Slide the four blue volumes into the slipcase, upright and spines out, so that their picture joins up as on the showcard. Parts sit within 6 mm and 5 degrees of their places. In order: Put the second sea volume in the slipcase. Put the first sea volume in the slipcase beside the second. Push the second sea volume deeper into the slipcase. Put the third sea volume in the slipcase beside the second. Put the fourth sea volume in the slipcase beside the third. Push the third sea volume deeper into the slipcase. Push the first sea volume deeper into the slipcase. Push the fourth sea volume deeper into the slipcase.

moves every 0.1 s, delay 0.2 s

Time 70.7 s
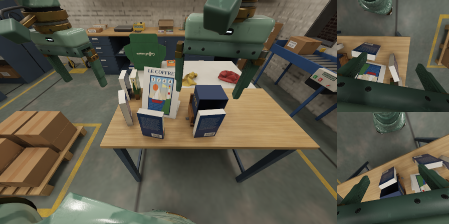C546 R521541302500600499402500521110e588499276 L440548324500600500402500521110e383512283 E513546

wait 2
L500500501501499500500
L501500505502498499500
L501501508503498498500
R500499499 L501501511504497498500
L501500515506495498500e500500500
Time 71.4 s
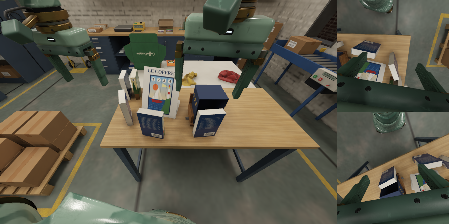C546 R521541302500600499402500521110e588499276 L440549326502600503402501519110e382513284 E513546

L501501519507495497500e500500500
L501500522509495496500e499502500
L500500526511494496500e498504500
L499499531512493496500e498504500
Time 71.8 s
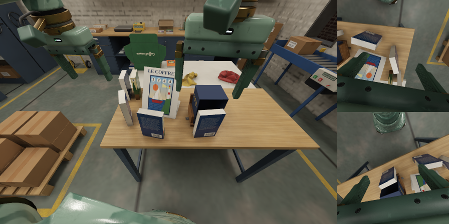C546 R521541302500600499402500521110e588499276 L441549335506599514401504512110e382513284 E513546

L498497534514493495500e498504500
L497495538516494495500e498505500
L495493541518494496500e498506501
L494490544520495496500e498506501
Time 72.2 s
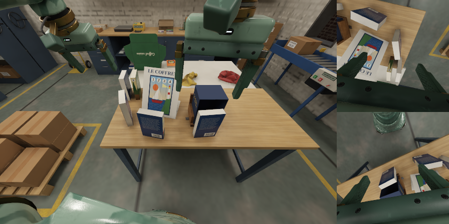C546 R521541302500600499402500521110e588499276 L440548348509595531400508504110e382514284 E513546

L492486546523496496500e497507500
L489482547524497498500e497507500
L487477547526498499500e498505500
L486474546527500501500e497506499
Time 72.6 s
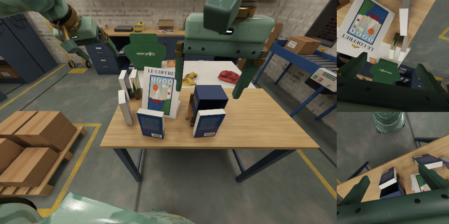C546 R521541302500600499402500521110e588499276 L437543368511580558401513500110e382516285 E513546

L485470543528502503500e497508500
L486467539529503505500e497508500
L488465534529505507500e497508500
L490464529529507511500e496510499
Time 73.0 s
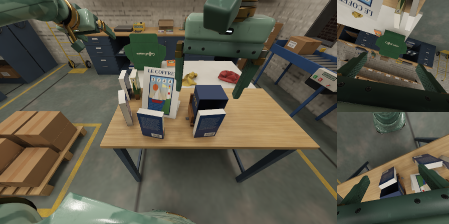C546 R521541302500600499402500521110e588498276 L431532388510552585401509506110e381518285 E513546

L493465523529509514500e496508498
L497468516528511516500e496508498
L501472510526512519500e497507499
L506481504524513522500e497510500
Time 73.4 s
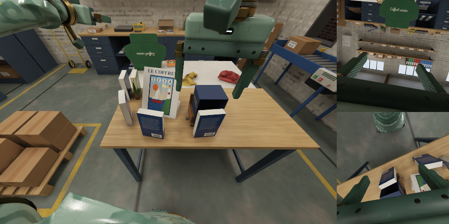C546 R521541302500600499402500521110e588499276 L427517400515515598402486517110e380521286 E513546

L510490500521515525500e497508499
L513498496519516527500e497509499
L516506492516516529500
L518513490514516532500
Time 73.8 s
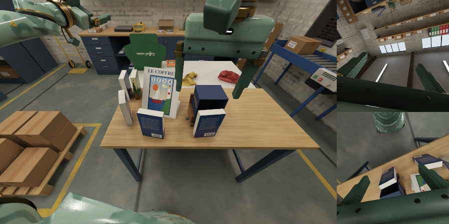C546 R521541302500600499402500521110e588499276 L430510401535491593419446525110e379524285 E513546

L520516488514517535500e501503503
L521520487513517537500e502501503
L517524488511516538500e504499506
L512528489510515538500e504498505
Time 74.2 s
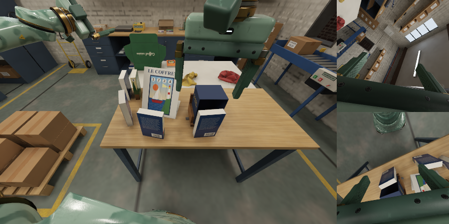C546 R521541302500600499402500521110e588498276 L440518396563500578471407523110e379526286 E513546

L504532490508514538500e504497504
L497534491505513537500e505497506
L489536492503512536500e505496505
L482535493501510535500e505494505
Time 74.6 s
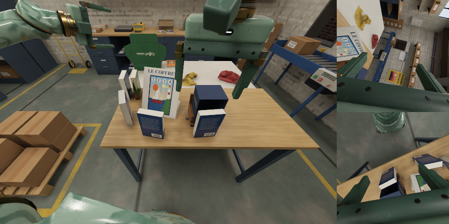C546 R521541302500600499402500521110e588499276 L442530392571526566525404512110e380526288 E513546

L476532495499508533500e505495504
L472528495498507531500e505495504
L469525495497505529500e504497504
L466520496496503526500e504497504
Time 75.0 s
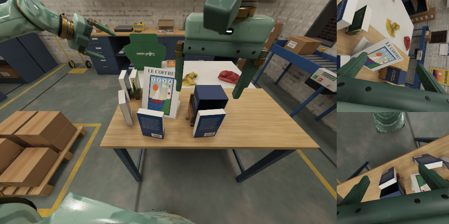C546 R521541302500600499402500521110e588498276 L432547390554563555574433503110e383523290 E513546

L466516495495502524500e504498504
L467513495495501522500e504496503
L469509495495500520500e504496503
L471506494495499517500e503497503
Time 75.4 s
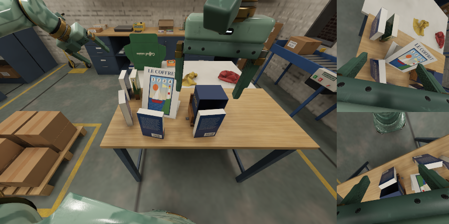C546 R521541302500600499402500521110e588498276 L418554388532581550592462503110e384523291 E513546

L475504494495499515500e503498503
L478502495496499513500e503498503
L481501496496499511500e503499502
L485500496497499508500
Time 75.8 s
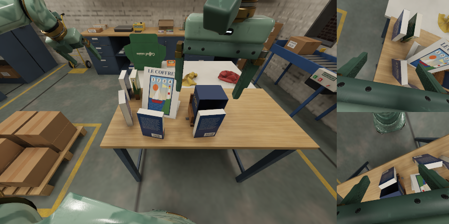C546 R521541302500600499402500521110e588499276 L406557385510590543599486506110e385522292 E513546

L488499497498498506500
L491499497498498505500
L495499498
hold
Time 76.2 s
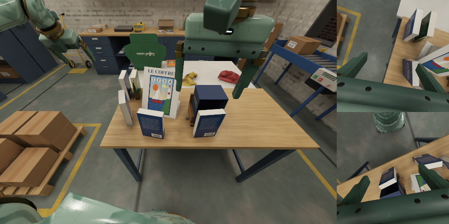C546 R521541302500600499402500521110e588498276 L399557384498592540600498508110e386521292 E513546

hold
R510510506497507501500
R520519513493514502500
R524522516492516503500
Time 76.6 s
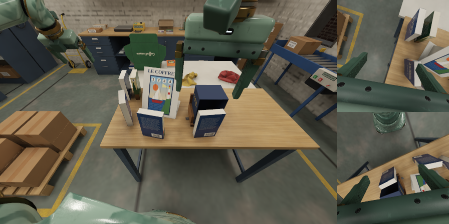C546 R523543303500600497403500525110e589500277 L398557384497592539600499509110e386521293 E513546

R524522515493516503460
R523522515493516504460
R522522515493516504467
R522522515494516504500
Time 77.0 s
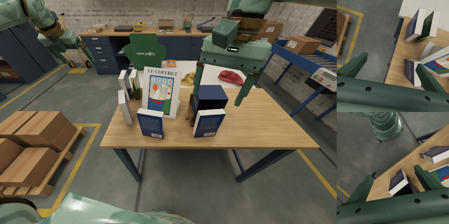C546 R532552309494599487411500545078e595507277 L398557384497592539600500509110e386521292 E513546

R522522515494516505500
R521521516494516505500
R521521516495516505500
R521521516495515506500
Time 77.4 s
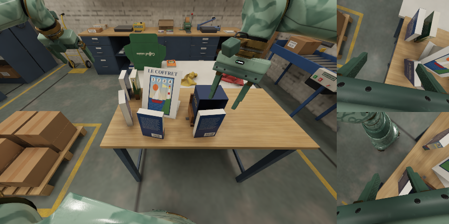C546 R542563317481596479427500568060e604519278 L398557384497592539600499509110e386521292 E513546

R521521516495515507500
R522521517496516507500
R522521517497516506500
R521521517497516507500
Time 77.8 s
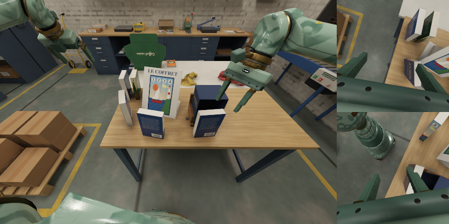C546 R550571324468592478443500582060e608526277 L398557384497592539600499509110e386521292 E513546

R521521517497516507500
R521521517497516507500
R521521518498516508500
R521521519499516508500
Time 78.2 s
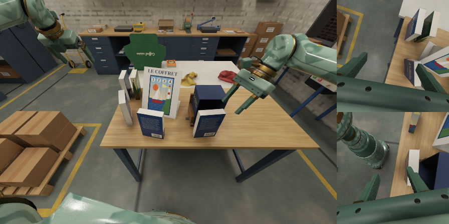C546 R560581332454587482465500594060e613535275 L398557384497592539600499509110e386521292 E513546

R522521519499516508500
R522520519500516508500
R520519517500515507500
R512511510500509504500
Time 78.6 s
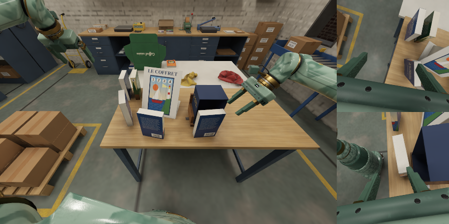C546 R570592342439579495492500600060e615546273 L398557384497592539600499509110e386521292 E513546

R504503503501503501500
hold
R499499499
R497501499
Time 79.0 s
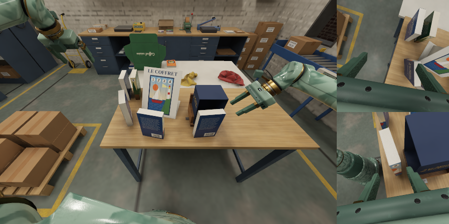C546 R574595344436577500500500600060e615548272 L398557384497592539600499509110e386521292 E513546

R488513500499499500500
R479525501
R477528501499499501500
R479524500
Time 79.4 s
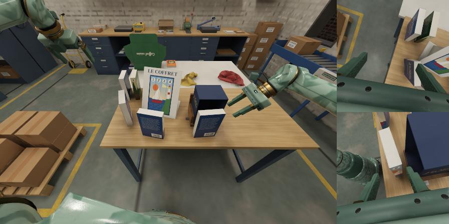C546 R570599345436577499499501600060e614550273 L398557384497592539600500509110e386521293 E513546

R484519499
R487515499
R488513499
R489513499500500500492
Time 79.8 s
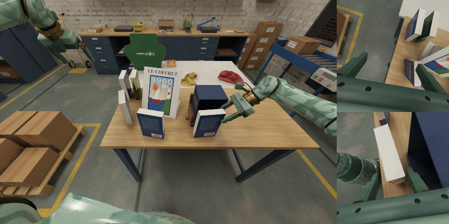C546 R561609345435576498499502600060e611556275 L398557384497592539600500509110e386521292 E513546

R493508500
R497504500500500500460
R499501499500500500460
R499501499501500499490
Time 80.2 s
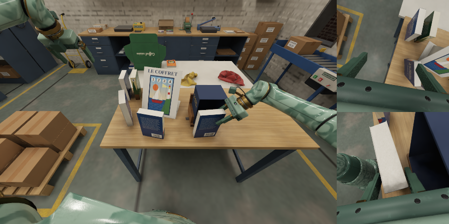C546 R558613345435576498499502600039e609559276 L398557384497592539600500509110e386521292 E513546

R499501500500500500490
R500501500500500500490
hold
hold
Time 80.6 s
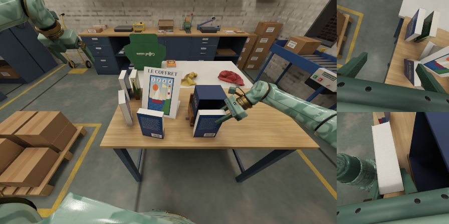C546 R557614345435576498498502600034e609559276 L398557384497592539600500509110e386521293 E513546

hold
hold
R499490500500501500500
R497477500500503500500
R489464500500509502500
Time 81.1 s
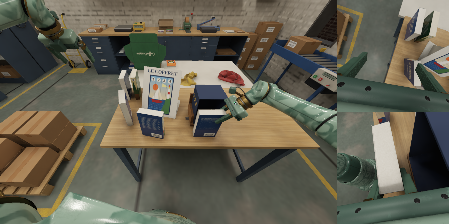C546 R557613344435576498499501600034e609559275 L398557384497592539600500509110e386521292 E513546

R481457498501515503500
R477455497501518503500
R477456498501518504500
R477457499501518504500
